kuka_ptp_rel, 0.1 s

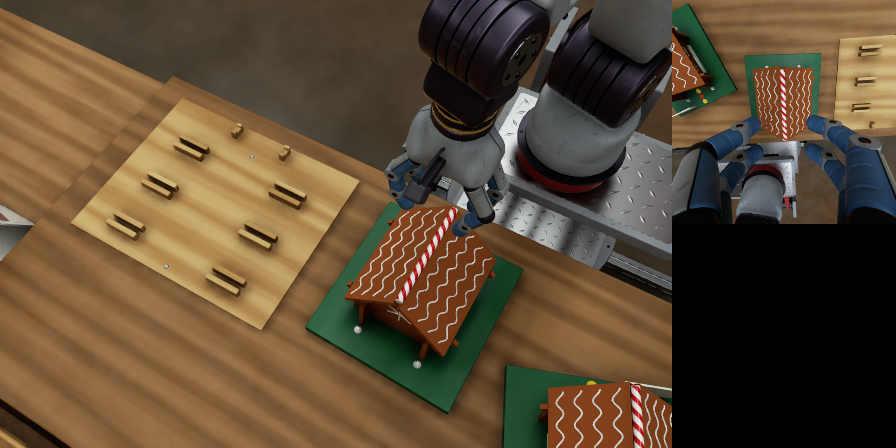R joints 16 -4 117 0 67 76, 646 -105 280, -1 0 -100, -4 -100 0, 50, tips 18 -33 147, 18 33 147, -18 33 147, -18 -33 147. Torso joints 384. Base. Camera 1021 -18 878, -42 -26 -87, -50 87 -1

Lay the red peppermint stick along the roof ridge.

END
